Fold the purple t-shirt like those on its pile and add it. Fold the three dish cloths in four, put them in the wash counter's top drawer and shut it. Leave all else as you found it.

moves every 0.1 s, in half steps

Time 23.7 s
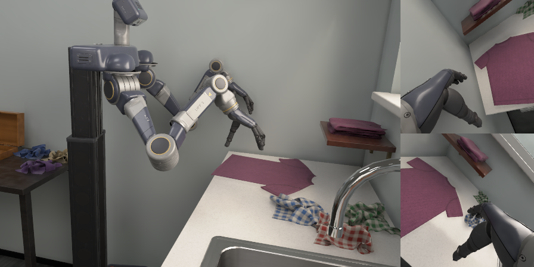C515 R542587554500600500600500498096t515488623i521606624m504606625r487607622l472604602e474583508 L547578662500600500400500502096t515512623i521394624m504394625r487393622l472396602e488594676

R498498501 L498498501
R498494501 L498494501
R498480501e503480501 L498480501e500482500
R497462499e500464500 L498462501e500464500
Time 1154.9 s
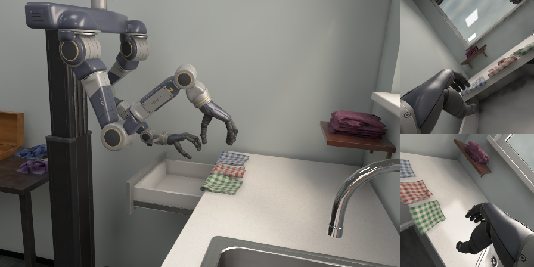C515 R517578531500600500598500519065t515507624i521587626m504586625r488587622l472589609e436578531 L499625643572566481436575517045t515483624i521423626m504423625r488422622l473420610e384566674

L562508503
L559508502
L555508502500500500500
L544508503
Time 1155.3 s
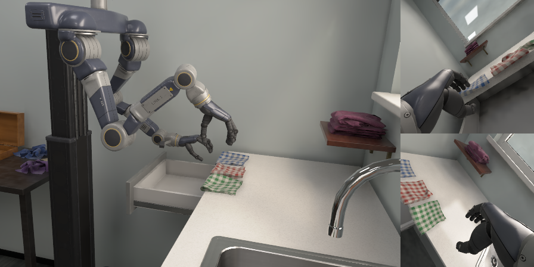C515 R517578530500600500598500519065t515507624i521587626m504586625r488587622l472589609e436578531 L512628643572567481435574517045t515483624i521423626m504423625r488422622l473420610e394573673

L534506501
L522504500
L512502501
L504500500
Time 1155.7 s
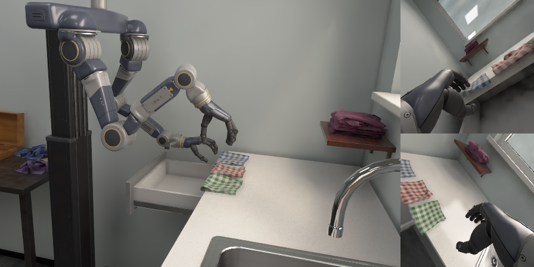C515 R517578531500600500598500519065t515507624i521587626m504586625r488587622l472589609e436578531 L517629643572567481435574516045t515483624i521423626m504423625r488422622l473420610e399575672

hold
hold
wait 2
L504500498
L512500497
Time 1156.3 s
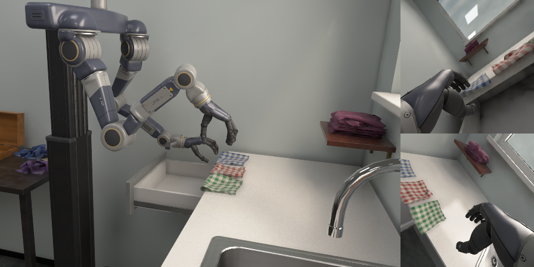C515 R517578531500600500598500519065t515507624i521587626m504586625r488587622l472589609e436578531 L518629643572567482435574516045t515483624i521423626m504423625r488422622l473420610e399576672

L521500492
L525500488
L528500489
L528500489
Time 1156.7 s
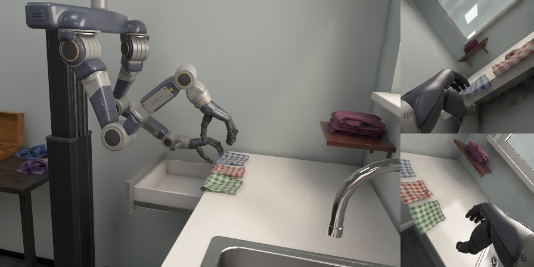C515 R517578530500600500598500519065t515507624i521587626m504586625r488587622l472589609e436578531 L524629641572567482435574517045t515483624i521423626m504423625r488422622l473420610e403578670

L528500489
L528500489
L522500491
L514500493
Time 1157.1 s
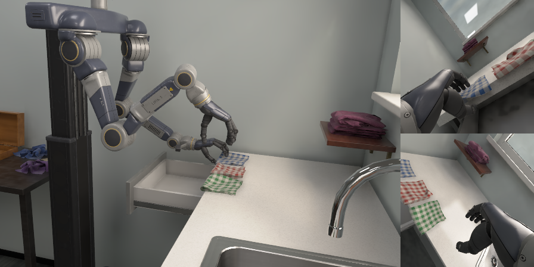C515 R517578530500600500598500519065t515507624i521587626m504586625r488587622l472589609e436578531 L530630639572567481435574516045t515483624i521423626m504423625r488422622l473420610e408581668

hold
L500498500
hold
hold
Lt500495500i500505500m500504500r500505500l500502500
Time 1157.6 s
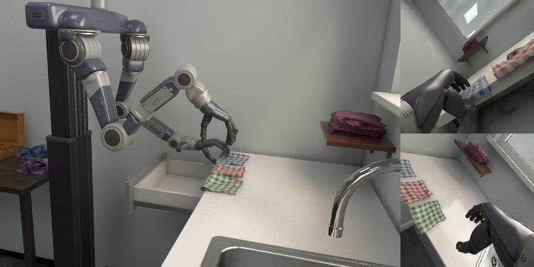C515 R517578531500600500598500519065t515507624i521587626m504586625r488587622l472589609e436578531 L530630639572567482435574517045t515483624i521423626m504423625r488422622l473420610e409581667

Lm500505500l500503500
Lt500495500i500506500m500505500r500505500
Lt500496500i500506500m500505500r500506500l499503500
Lt500496500i500506500m500505500r500506500
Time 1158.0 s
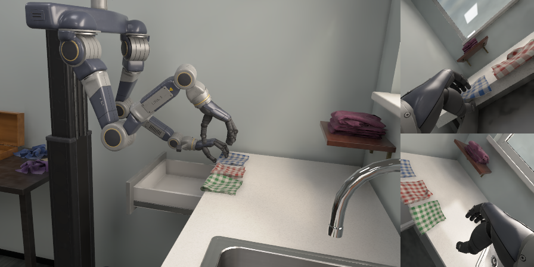C515 R517578531500600500598500519065t515507624i521587626m504586625r488587622l472589609e436578531 L530630639572567482435574516032t515477624i521431626m504430625r488430622l472424610e409581667

Lt500496500i500506500m500505500r500506500l500503500
Lt500496500i500506500m500505500r500506500l500504500
Lt500496500i500506500m500505500r500506500
Lt500496500i500506500m500505500r500506500l500504500
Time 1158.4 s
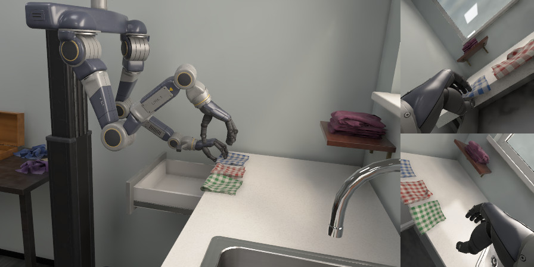C515 R517578531500600500598500519065t515507624i521587626m504586625r488587622l472589609e436578531 L530629639572567482435574516020t515472625i521439626m504436625r488438622l472428610e409581667

Lt500495500i500506500m500505500r500506500l500505500
Lt500495500i500506500m500505500r500506500l500505500
Lt500495500i500507500m500505500r500506500l500505500
Lt499495500i500507500m500506500r500506500l500506500
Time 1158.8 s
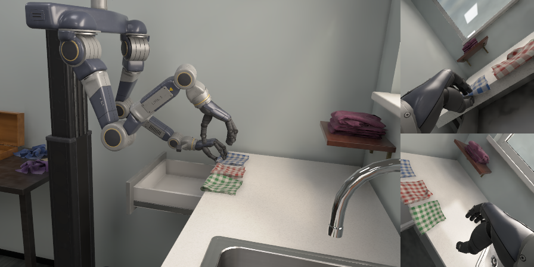C515 R517578531500600500598500519065t515507624i521587626m504586625r488587622l472589609e436578531 L530629639572567482435574516008t516467625i521445627m504443626r488445622l472434610e409581667

Lt499495500i500508499m500506500r500506499l500506500
Lt500494500i500508498m500506500r500506499l500506500
Lt500493500i500505499m500506500r500505500l500506500
Lt500495499i499504499m500506499l500506499
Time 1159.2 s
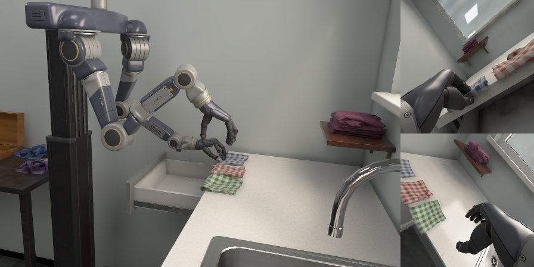C515 R517578530500600500598500519065t515507624i521587626m504586625r488587622l472589609e436578531 L530629638572567481435575516003t515465626i522448626m504448627r487451622l472442610e409581667

Lt501487496i499508497m500505498l500510499
Lt503471488i498517493m501509495
Lt505458479i497524489m501512493
Lt507455476i498526487m501513493
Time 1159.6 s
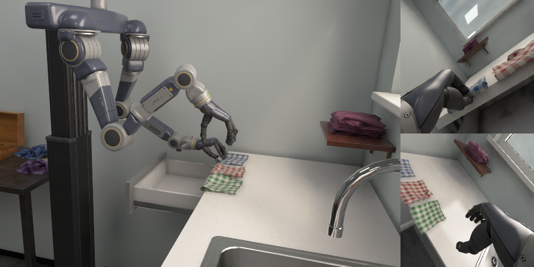C515 R517578530500600500598500519065t515507624i521587626m504586625r488587622l472589609e436578531 L530629638572566481436575516000t513464625i519449626m502449626r487451623l472451609e409581667

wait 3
L498506501m504513493
hold
hold
L496504502
hold
hold
L497504499
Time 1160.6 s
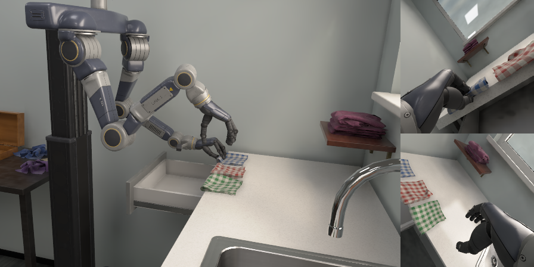C515 R517578530500600500598500519065t515507624i521587626m504586625r488587622l472589609e436578531 L530628638572566481436575516000t514463625i521448626m501450626r487452622l472451609e409581667

hold
hold
L498504501
hold
hold
L497502499
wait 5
L498498501
L496494502
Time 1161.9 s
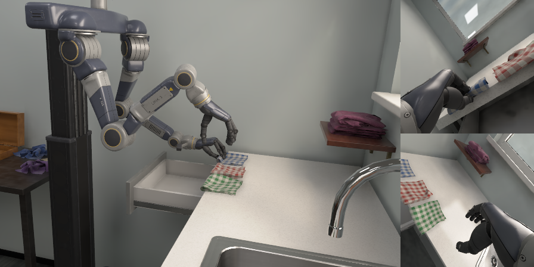C515 R517578530500600500598500519065t515507624i521587626m504586625r488587622l472589609e436578531 L530628638572567482435574516000t514463625i522448626m502450626r487452622l472451609e409581667

L496486502501500502500
L496476502
L494466501501500502500
L491462500
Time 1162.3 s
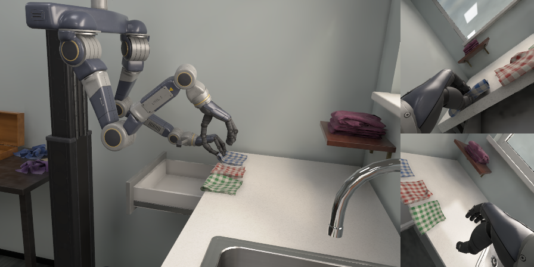C515 R517578531500600500598500519065t515507624i521587626m504586625r488587622l472589609e436578531 L530623639571568482434573517000t514463625i522448626m502450626r487452622l472451609e407580669

L492462502501502502500
L490462503
L487462502501500502500
L486460503
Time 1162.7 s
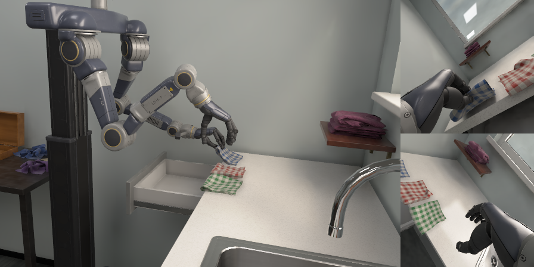C515 R517578531500600500598500519065t515507624i521587626m504586625r488587622l472589609e436578531 L528615639570569482433572518000t514463625i522448626m502450626r487452622l472451609e403577672

L482460504
L480464505500500500500
L478468504
L476472505501500502500
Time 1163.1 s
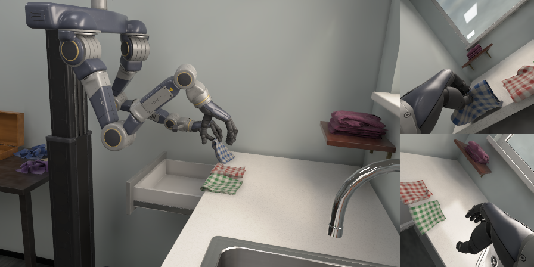C515 R517578531500600500598500519065t515507624i521587626m504586625r488587622l472589609e436578531 L524608640570569482433572518000t514463625i522448626m502450626r487453622l472451609e398574675

L474476506
L472482507
L468484507
L464486509
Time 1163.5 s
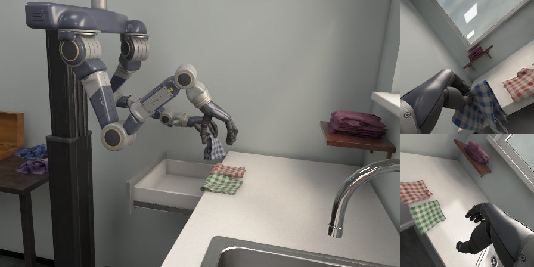C515 R517578531500600500598500519065t515507624i521587626m504586625r488587622l472589609e436578531 L518603642569570482432571518000t514463625i522448626m502450626r487453622l472451609e392570676

L466490508
L470494506
L478496506
L486498503
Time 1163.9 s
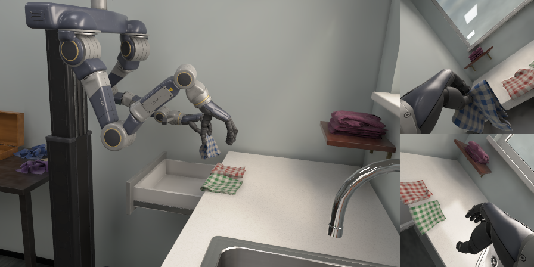C515 R517578531500600500598500519065t515507624i521587626m504586625r488587622l472589609e436578531 L512602643569570482432571518000t514463625i522448626m502450626r487453622l472451609e387566677

hold
hold
hold
L498498501
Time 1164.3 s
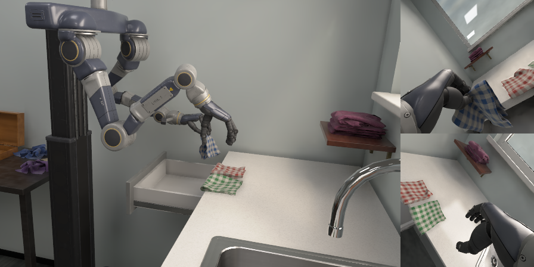C515 R517578531500600500598500519065t515507624i521587626m504586625r488587622l472589609e436578531 L511602643569570482432571518000t514463625i522448626m502450626r487453622l472451609e386566677

hold
hold
hold
hold
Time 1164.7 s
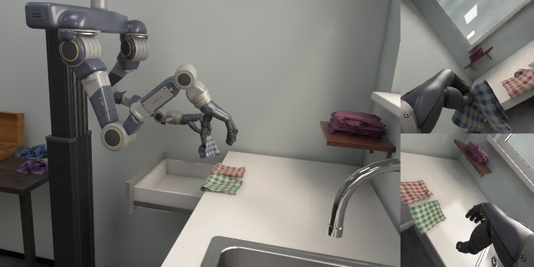C515 R517578531500600500598500519065t515507624i521587626m504586625r488587622l472589609e436578531 L512602643569570482432571518000t514463625i522448626m502450626r487453622l472451609e386565677

hold
hold
hold
hold
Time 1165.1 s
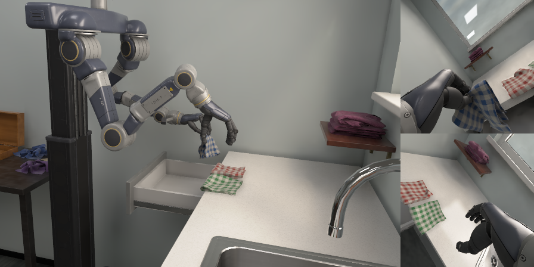C515 R517578531500600500598500519065t515507624i521587626m504586625r488587622l472589609e436578531 L512602643569570482432571518000t514463625i522448626m502450626r487453622l472451609e386565677

L497500499
L497502499
L498506501
L498508501
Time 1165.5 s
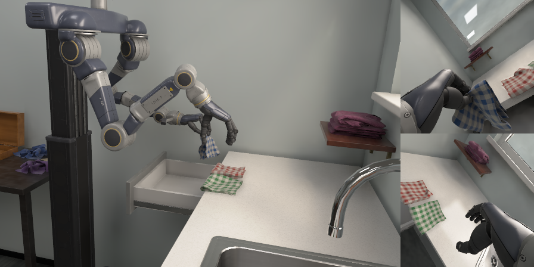C515 R517578531500600500598500519065t515507624i521587626m504586625r488587622l472589609e436578531 L511603644569570482432571518000t514463625i522448626m502450626r487453622l472451609e387566677

L498512501501500502500
L497516499
L497518499499500503500
L498520501
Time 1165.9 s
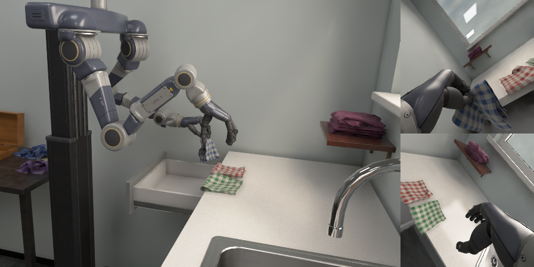C515 R517578531500600500598500519065t515507624i521587626m504586625r488587622l472589609e436578531 L511606643568571482431570518000t514463625i522448626m502450626r487453622l472451609e387566677

L498526501501500502500
L500528500501500502500
L500528500502500504500
L500528500
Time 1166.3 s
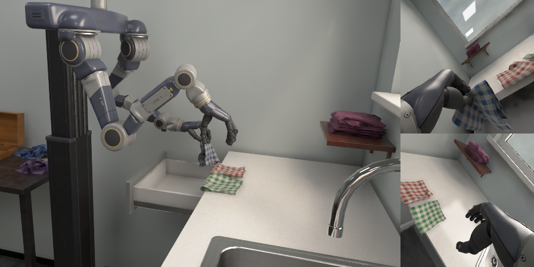C515 R517578531500600500598500519065t515507624i521587626m504586625r488587622l472589609e436578531 L512612644567572483430569518000t514463625i522448626m502450626r487453622l472451609e389568676

L500530500499500503500
L500528500500500504500
L500526500
L500528500502500504500
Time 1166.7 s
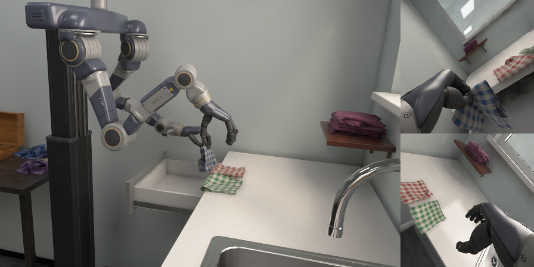C515 R517578531500600500598500519065t515507624i521587626m504586625r488587622l472589609e436578531 L512619644565574483428567518000t514463625i522448626m502450626r487453622l472451609e391570675

L504528498500500504500
L510526497501500506500
L515524495503500505500
L519524493503500505500
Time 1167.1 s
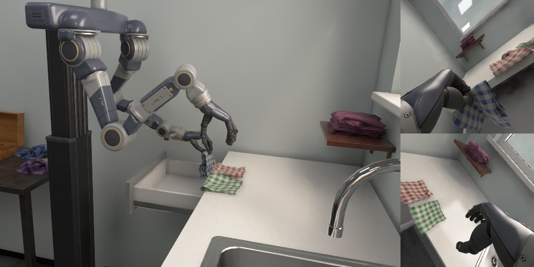C515 R517578531500600500598500519065t515507624i521587626m504586625r488587622l472589609e436578531 L514625643562577484426564519000t514463625i522448626m502450626r487453622l472451609e395572675

L521524492502500504500
L520524495503500505500
L518524496501500506500
L513524496501500506500
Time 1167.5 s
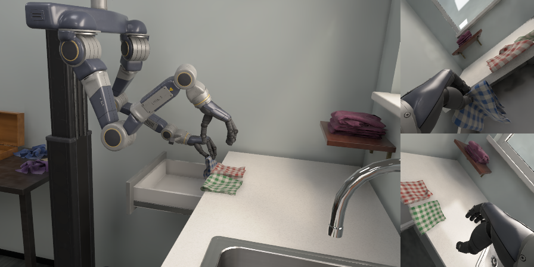C515 R517578530500600500598500519065t515507624i521587626m504586625r488587622l472589609e436578531 L519631642559579484423561520000t514463625i522448626m502450626r487453622l472451609e401576674

L508524498503500505500
L502524499503500505500
L494524501501498506500
L486526503502498508500
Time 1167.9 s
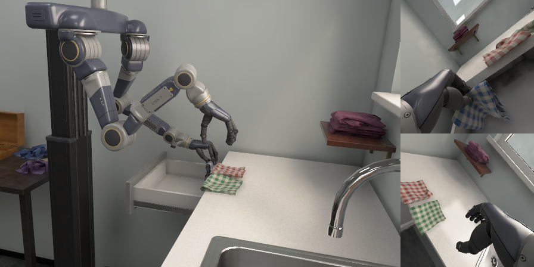C515 R517578531500600500598500519065t515507624i521587626m504586625r488587622l472589609e436578531 L520637642555582486420557520000t514463625i522449626m502450626r487453622l472451609e403577673

L482524504502500508500
L480524505502500508500
L479522503502500508500
L478520504504500507500
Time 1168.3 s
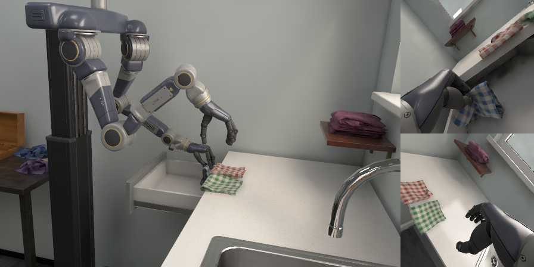C515 R517578531500600500598500519065t515507624i521587626m504586625r488587622l472589609e436578531 L516642643550586487417552521000t514463625i522449626m502450626r487453622l472451609e403577673

L476518505504500507500
L477518507502500508500
L474518506501502506500
L474518506501502506500t506456476
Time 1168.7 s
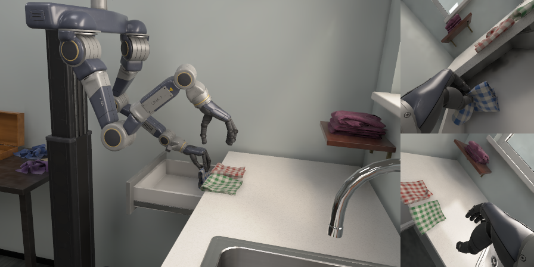C515 R517578530500600500598500519065t515507624i521587626m504586625r488587622l472589609e436578531 L511647644545588488415547522000t514463625i522449626m502450626r487453622l472451609e401575675

L474518506502500508500
L476518505502500508500
L478516504504500507500
L478516504504500507500
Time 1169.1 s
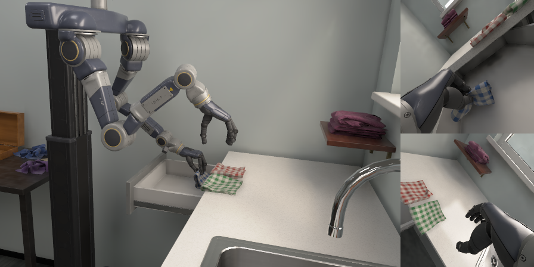C515 R517578531500600500598500519065t515507624i521587626m504586625r488587622l472589609e436578531 L506651645540591489412542523000t514463625i522449626m502450626r487453622l472451609e399574675

L480514505502500508500
L480514505502500508500
L484512503501500506500
L486508503502500504500
